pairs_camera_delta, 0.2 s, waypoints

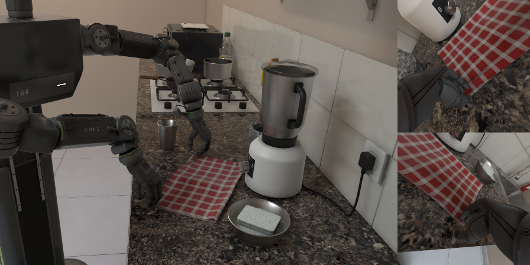R -142 176 971, -18 88 44, 91 31 -26, 26, tips 13 20 104, 17 58 105, 3 59 105, -11 58 102, -23 61 92. L -15 61 1230, -37 80 48, -86 -49 16, 13, tips 12 -27 104, 18 -52 105, 3 -52 105, -10 -53 103, -23 -54 92. Camera 569, 5 -92 -40

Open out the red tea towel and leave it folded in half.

R: position x=-1 y=+1 z=+1 rotation rx=+0.0 ry=-0.1 rz=+0.2 grip=+1 thumb thumb_x=+0 thumb_y=+0 thumb_z=+0 index index_x=+0 index_y=+0 index_z=+0 middle middle_x=+0 middle_y=+0 middle_z=+0 ring ring_x=+0 ring_y=+0 ring_z=+0 little little_x=+0 little_y=-1 little_z=+0 | L: position x=-6 y=+4 z=+4 rotation rx=+0.0 ry=+0.0 rz=-0.1 grip=+1 thumb thumb_x=+0 thumb_y=+0 thumb_z=+0 index index_x=+0 index_y=+0 index_z=+0 middle middle_x=+0 middle_y=+0 middle_z=+0 ring ring_x=+0 ring_y=+0 ring_z=+0 little little_x=+0 little_y=+0 little_z=+0
